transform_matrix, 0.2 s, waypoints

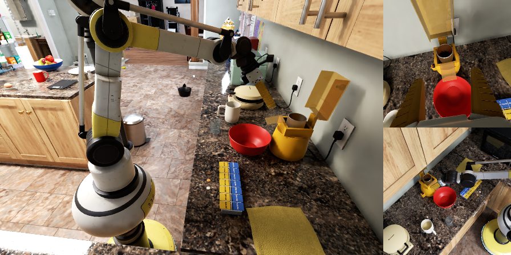R 643 281 273, 59 0 -81, -1 -100 0, 111. Camera 400 -488 627, -10 83 -55, 99 11 -1
matrix: 0.806 -0.005 0.592 0.643 -0.003 -1.000 -0.005 0.281 0.592 0.002 -0.806 0.273; gripper: 0.111

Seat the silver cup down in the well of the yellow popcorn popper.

done
